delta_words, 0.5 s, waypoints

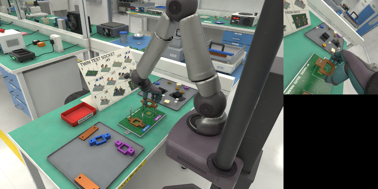R 52 586 863, 0 100 2, 62 -1 79, 50, tips 15 15 125, 21 80 126, 3 80 125, -12 78 121, -28 77 110. Base. Camera 680, 1 53 85, 100 -1 0

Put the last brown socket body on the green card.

R down 29 near 1 tipaway 0 close 15t501511499i500495500m500495499r500499500l500500500 B500500500
